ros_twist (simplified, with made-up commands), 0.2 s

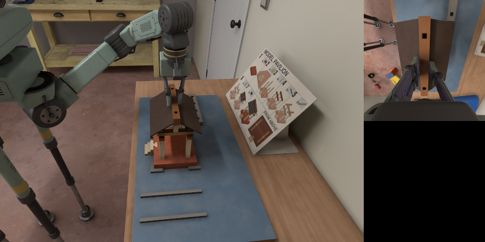R 669 -80 255, 0 0 -100, 100 0 0, 19. Base. Camera 614 -676 670, 11 76 -65, 99 -11 3

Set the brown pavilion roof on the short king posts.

twist: {linear: {x: 0.000, y: 0.000, z: -0.044}, angular: {x: -0.03, y: -0.02, z: 0.00}}
gripper: {position: 0.007}
cmd_vel: {linear: {x: 0.000, y: 0.000}, angular: {z: 0.00}}
